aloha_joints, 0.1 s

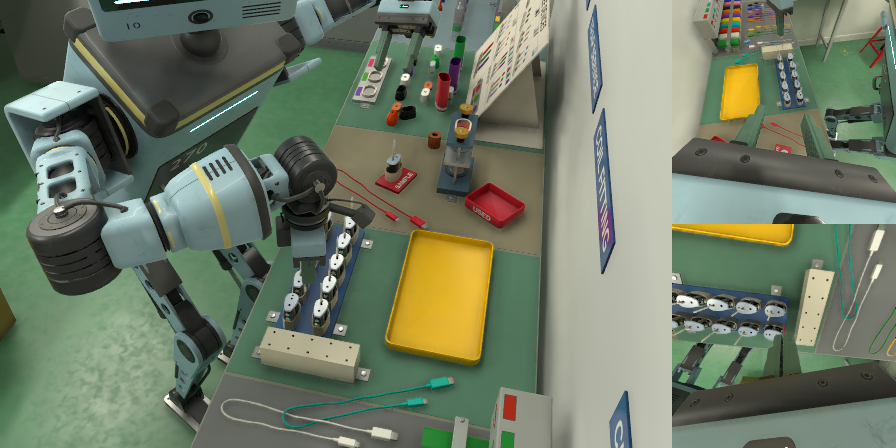R joints 136 35 -91 102 103 -95 22, 503 -151 955, -1 0 -100, 70 -71 0, 1. L joints 153 91 -88 129 -43 69 136, 364 263 1093, 23 -76 -61, -97 -14 -20, 50. Torso joints 331. Base. Camera 990 -685 1720, -46 57 -67, 78 63 0
[2.671, 1.589, -1.529, 2.248, -0.750, 1.207, 2.382, 0.46, 2.376, 0.617, -1.588, 1.774, 1.797, -1.656, 0.391, 0.01, 0.331, 0.000, 0.000, 0.000]

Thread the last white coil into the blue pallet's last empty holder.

[2.673, 1.587, -1.528, 2.246, -0.750, 1.208, 2.383, 0.46, 2.398, 0.635, -1.602, 1.854, 1.825, -1.634, 0.685, 0.00, 0.330, 0.000, 0.000, 0.000]
